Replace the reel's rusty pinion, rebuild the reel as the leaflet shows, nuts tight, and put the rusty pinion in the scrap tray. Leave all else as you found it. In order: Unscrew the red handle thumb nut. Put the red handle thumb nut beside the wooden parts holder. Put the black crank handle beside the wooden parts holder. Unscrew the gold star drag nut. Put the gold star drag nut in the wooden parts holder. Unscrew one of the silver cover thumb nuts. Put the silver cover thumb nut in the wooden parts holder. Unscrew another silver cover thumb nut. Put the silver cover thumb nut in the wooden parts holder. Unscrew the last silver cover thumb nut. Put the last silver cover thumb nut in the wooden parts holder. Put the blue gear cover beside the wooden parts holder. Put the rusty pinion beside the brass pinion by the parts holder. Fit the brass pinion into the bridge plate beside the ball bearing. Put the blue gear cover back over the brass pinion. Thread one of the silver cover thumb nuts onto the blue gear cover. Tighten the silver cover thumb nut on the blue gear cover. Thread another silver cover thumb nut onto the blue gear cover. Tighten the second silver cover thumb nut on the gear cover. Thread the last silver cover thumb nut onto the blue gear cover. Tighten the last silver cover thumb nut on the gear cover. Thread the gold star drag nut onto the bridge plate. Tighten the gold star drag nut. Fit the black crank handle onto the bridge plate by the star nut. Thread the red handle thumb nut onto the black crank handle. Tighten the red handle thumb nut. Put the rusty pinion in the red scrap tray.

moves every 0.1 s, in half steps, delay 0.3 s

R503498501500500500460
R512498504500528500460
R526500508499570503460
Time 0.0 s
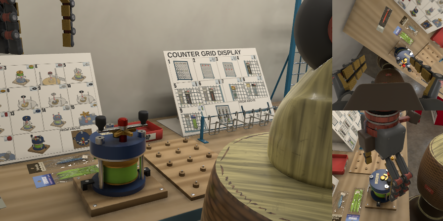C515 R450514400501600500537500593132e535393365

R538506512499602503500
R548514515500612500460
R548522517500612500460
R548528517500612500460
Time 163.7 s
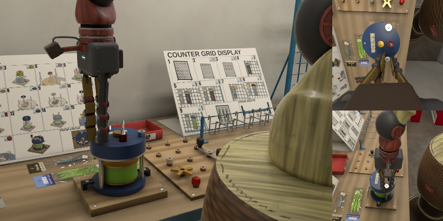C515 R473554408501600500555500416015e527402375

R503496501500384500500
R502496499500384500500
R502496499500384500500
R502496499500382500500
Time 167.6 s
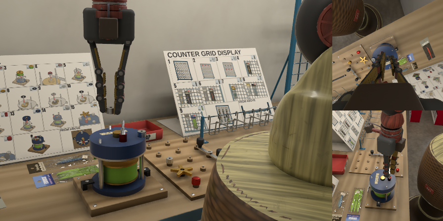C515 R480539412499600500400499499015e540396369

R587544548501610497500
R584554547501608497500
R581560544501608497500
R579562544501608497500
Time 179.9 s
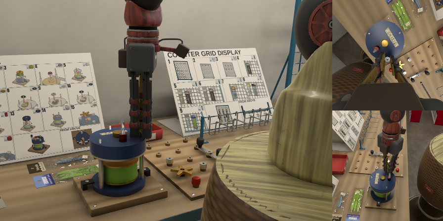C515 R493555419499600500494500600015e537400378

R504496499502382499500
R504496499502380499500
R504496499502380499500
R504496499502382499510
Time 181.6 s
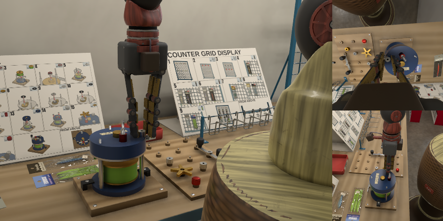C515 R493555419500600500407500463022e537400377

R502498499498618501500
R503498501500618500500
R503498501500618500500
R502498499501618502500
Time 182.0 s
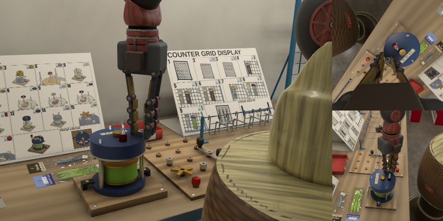C515 R493555419500600500410500543022e537400377

R502496499500620500500
R502496499500618500500
R502498499500618500500
R502498499498618501500
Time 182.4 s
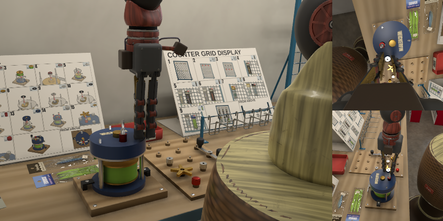C515 R493555419500600500472500596022e537400378

R502498499498618501500
R502496499501618502500
R501498497500618500500
R503496497500618500500
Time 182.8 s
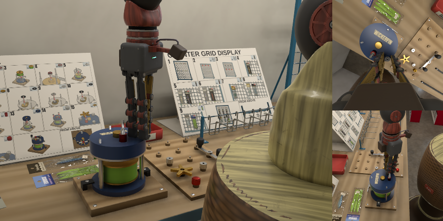C515 R493555419500600500552500585022e537400378

R502498499498618501500
R502498499501618502500
R502498499500620500500
R501496497500618500500
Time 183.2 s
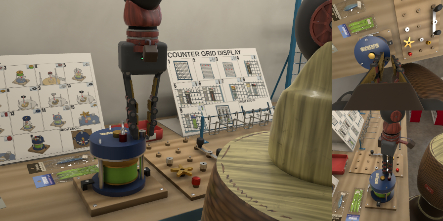C515 R493555419500600500596500529022e537400378

R502496499498618501500
R502496499501618502500
R502498499501618502487
R501498497500618500500
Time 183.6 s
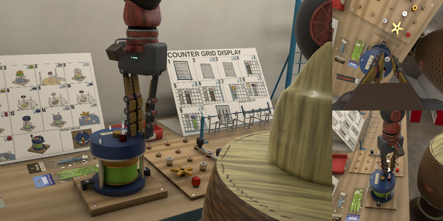C515 R493555419500600500580500440022e537400377

R501498497498612501500
R502496499500572500500
R502496499500530500500
hold
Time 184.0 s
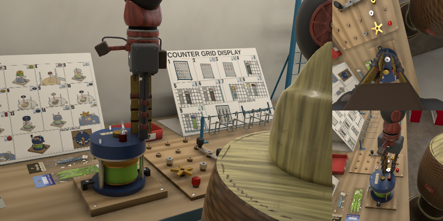C515 R493555419500600500509500400022e537400377

hold
hold
hold
R504496499500456500500
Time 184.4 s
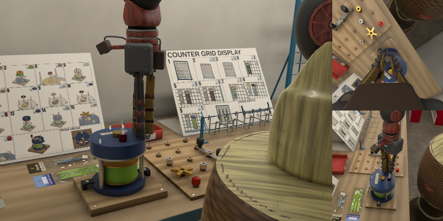C515 R493555419500600500487500401015e537400377

R504496499500412500500
R504496499500390500500
R504496499500390500500
R504496499500388500500
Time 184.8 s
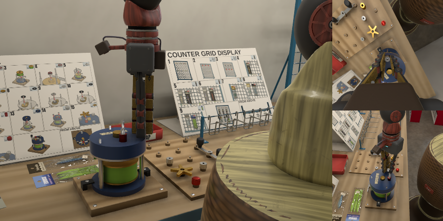C515 R493555419500600500506500400015e537400377

R504496499502388499500
R504496499502388499500
R502496499500388500500
R502496499500388500500
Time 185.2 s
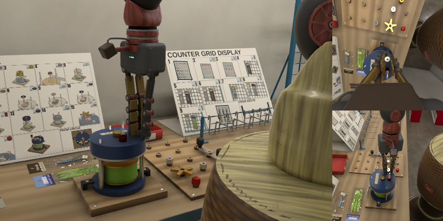C515 R493555419500600500574500433015e537400377

R502496499500388500500
R502496499500390500500
R502496499500390500500
R502496499502390499500
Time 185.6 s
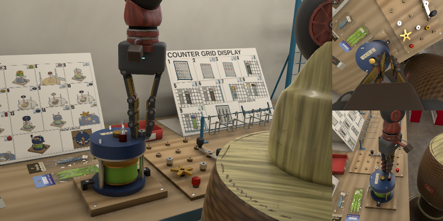C515 R493555419500600500600500505015e537400377

R502496499502388499500
R502496499502388499500
R502496499500390500500
R502496499500390500500
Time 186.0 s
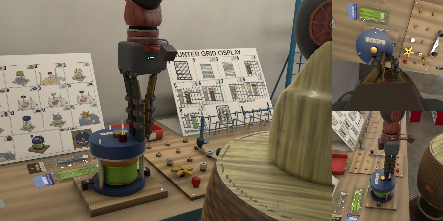C515 R493555419500600500568500573015e537400377

R502496499502390499500
R502496499502390499500
R502496499502390499500
R502496499502390499500
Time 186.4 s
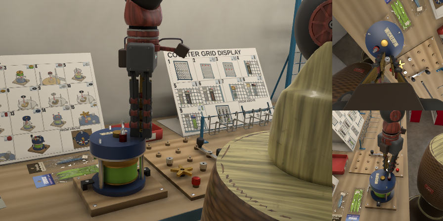C515 R493555419500600500497500600015e537400377

R504496499502388499500
R504496499502388499500
R504496499502390499500
R504496499502390499500
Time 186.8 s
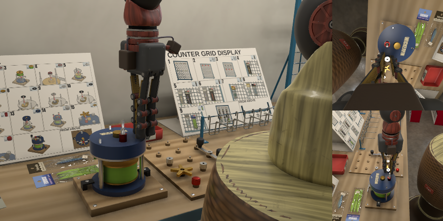C515 R493555419500600500428500569015e537400377

R504496499500390500510
R504496499500390500507
R504496499502396499500
R504496499502432499500
